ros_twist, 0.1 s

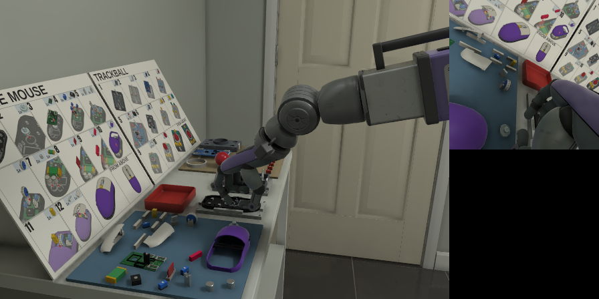R 674 92 39, 0 0 -100, 99 -11 0, 2, tips 17 32 104, 18 65 105, 7 34 79, -9 29 73, -18 31 65. Base. Camera 338 726 371, 48 -83 -29, -87 -50 1

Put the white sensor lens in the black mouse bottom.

twist: {linear: {x: -0.005, y: 0.001, z: -0.002}, angular: {x: 0.00, y: 0.00, z: 0.00}}
gripper: {position: 0.008}
thumb: {thumb_x: 0.000, thumb_y: 0.000, thumb_z: 0.000}
index: {index_x: 0.000, index_y: 0.000, index_z: 0.000}
middle: {middle_x: 0.000, middle_y: 0.000, middle_z: 0.000}
ring: {ring_x: 0.002, ring_y: 0.009, ring_z: 0.026}
little: {little_x: 0.007, little_y: 0.001, little_z: 0.011}
cmd_vel: {linear: {x: 0.000, y: 0.000}, angular: {z: 0.00}}
